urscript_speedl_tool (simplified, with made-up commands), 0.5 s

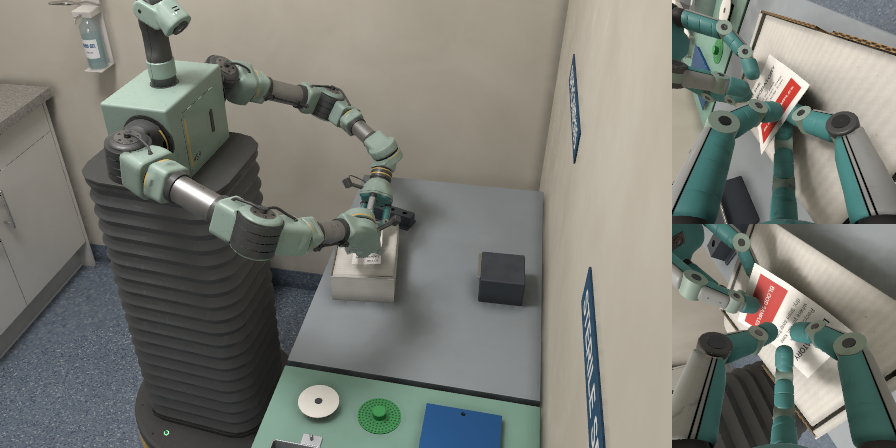R 36 1069 1413, 9 72 69, -9 70 -71, 14, tips 0 -15 147, 13 7 147, -13 8 146. L 45 1080 1483, -24 57 -78, -74 41 53, 0, tips 0 7 146, 8 -5 145, -4 -3 146. Base. Camera 1191, -2 58 82, 100 4 0

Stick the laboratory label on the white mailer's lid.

right: speedl(in_tool([-0.002, 0.013, 0.052, 0.00, 0.00, 0.00]), a=5)
right: rq_move(229)
right: set_thumb([0.000, 0.000, 0.000])
right: set_index([0.000, 0.000, 0.000])
right: set_middle([0.000, 0.000, 0.000])
left: speedl(in_tool([-0.010, 0.007, 0.001, 0.00, 0.00, 0.00]), a=5)
left: rq_move(255)
left: set_thumb([0.000, 0.000, 0.000])
left: set_index([0.000, 0.000, 0.000])
left: set_middle([0.000, 0.000, 0.000])
set_base([0.000, 0.000, 0.000])
